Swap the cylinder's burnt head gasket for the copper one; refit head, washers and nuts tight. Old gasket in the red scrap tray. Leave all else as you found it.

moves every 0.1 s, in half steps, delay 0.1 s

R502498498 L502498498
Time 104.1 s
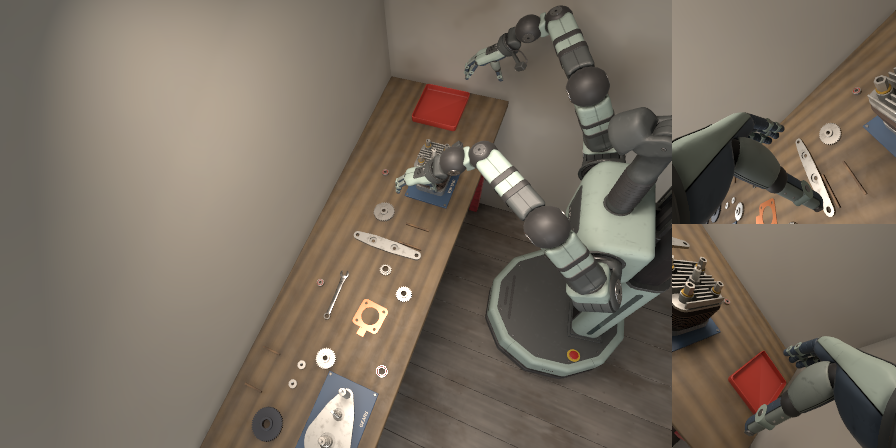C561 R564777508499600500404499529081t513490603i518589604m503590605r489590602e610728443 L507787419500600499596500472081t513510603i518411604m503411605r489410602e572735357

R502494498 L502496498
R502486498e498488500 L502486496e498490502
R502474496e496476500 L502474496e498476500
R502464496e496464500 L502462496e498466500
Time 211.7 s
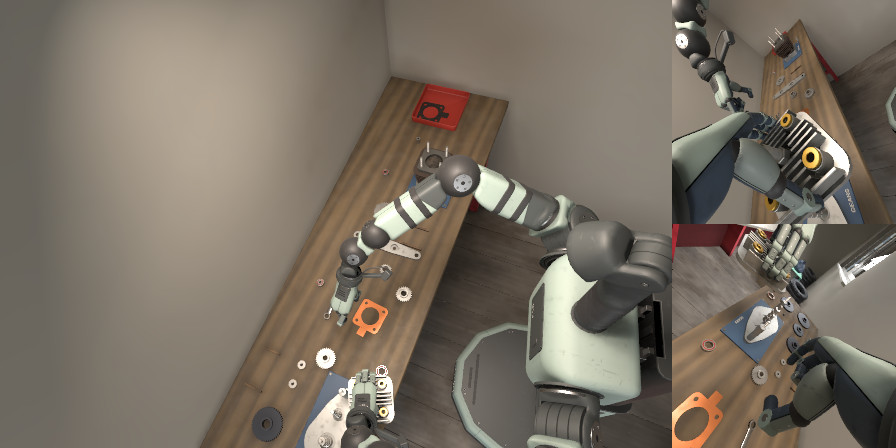C561 R456790335500600500448500415031t513510591i513569591m505537562r491533555e529716383 L470787277500600500502500400081t513512602i518403599m504403600r490403598e522713213

hold
R504514504 Lr500503501
R504532502
R504558500
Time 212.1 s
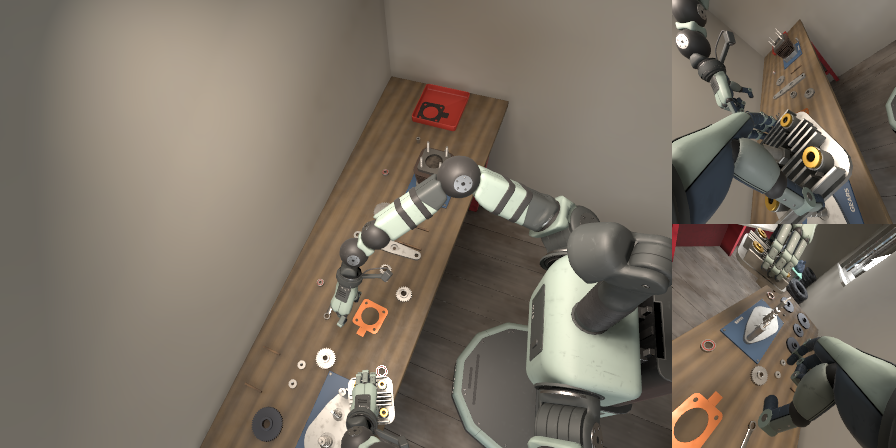C561 R456792335500600500448500415031t513510591i513569591m505537562r491533555e528718382 L470787277500600500502500400081t514512602i518403599m504403600r490403598e522713213

R506582500
R506596502
R506600502
R506602502 Lt498475503
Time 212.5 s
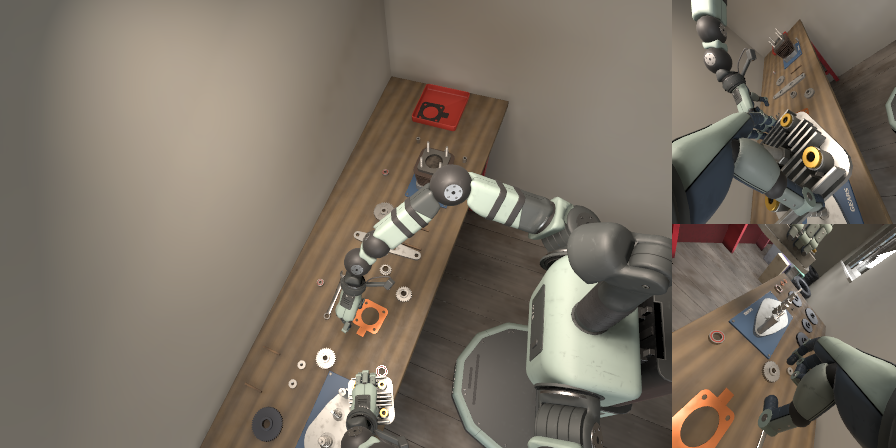C561 R456808334501600500448500415031t513510591i513569591m505537562r491533555e524725382 L470787277500600500502500400081t514512602i518403599m504403600r490403598e522713213

R506602502498498502500
R504590500
R504576500
R504554500
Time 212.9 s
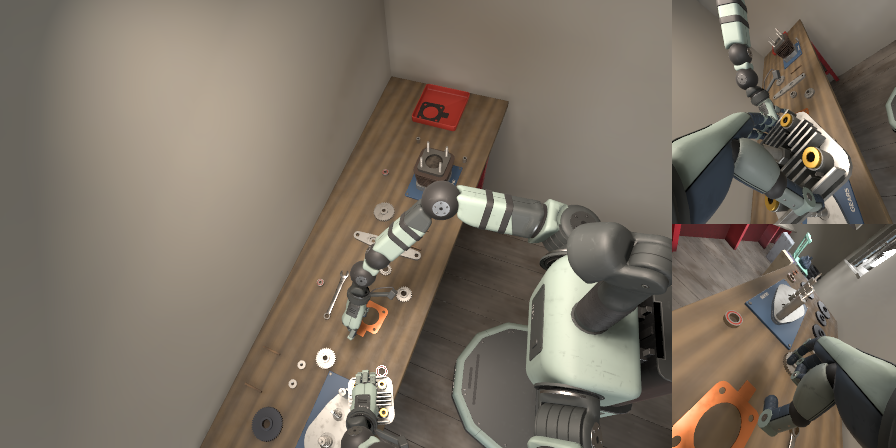C561 R456831335500600500449500414031t513510591i513569591m505537562r491533555e519742380 L470787277500600500502500400081t514512602i518403599m504403600r490403598e522713213

R504532502
R504512502
hold
hold
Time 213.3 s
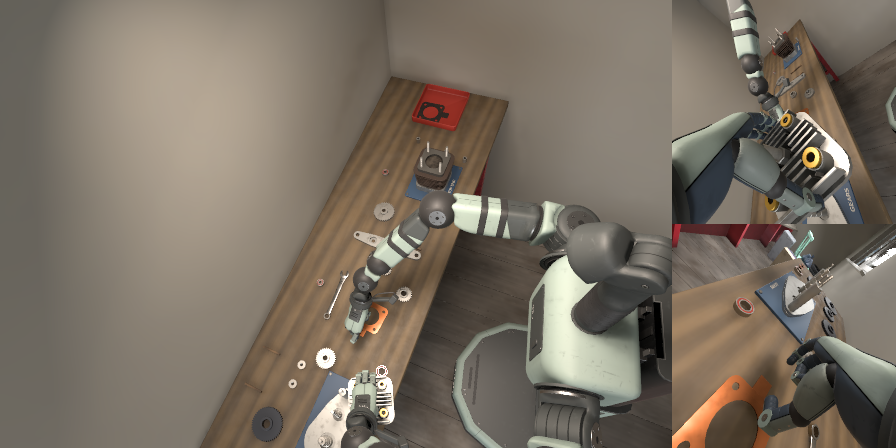C561 R456838335500600500449500414031t513510591i513569591m505537562r491533555e519746379 L470787277500600500502500400081t513512602i518403599m504403600r490403598e522713213

R504506504500502500500
R504518506
R506530508500502500500
R506536506500504500500
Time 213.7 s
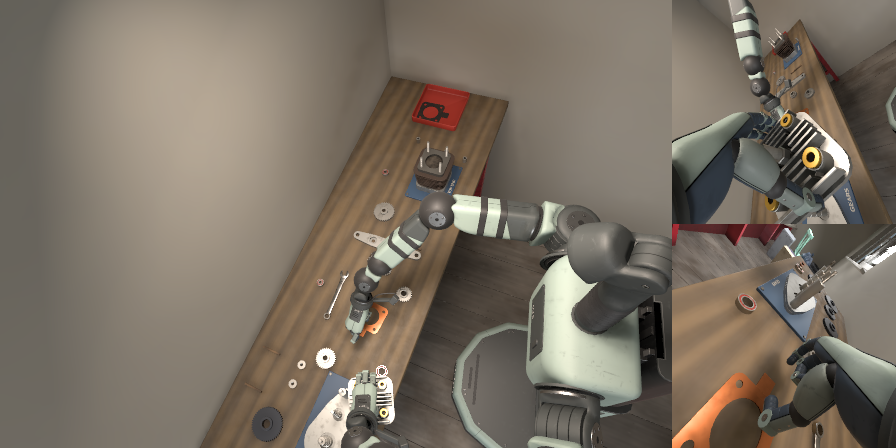C561 R457841335500600500448500415031t513510591i513569591m505537562r491533555e518747379 L470787277500600500502500400081t513512602i518403599m504403600r490403598e522713213

R506536506
R504530504
R504520502
R504510502
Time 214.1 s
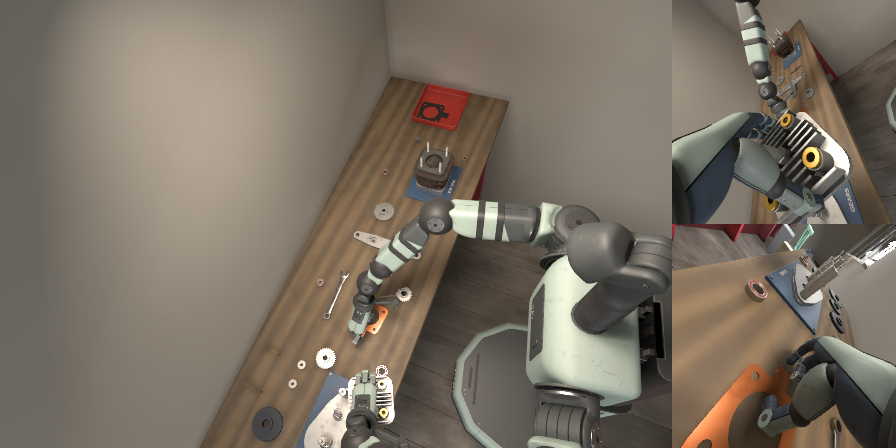C561 R457848336500600500447500415031t513510591i513569591m505537562r491533555e518753379 L470787277500600500502500400081t513512602i518403599m504403600r490403598e522713213

R504504502
Lt497475503
hold
hold
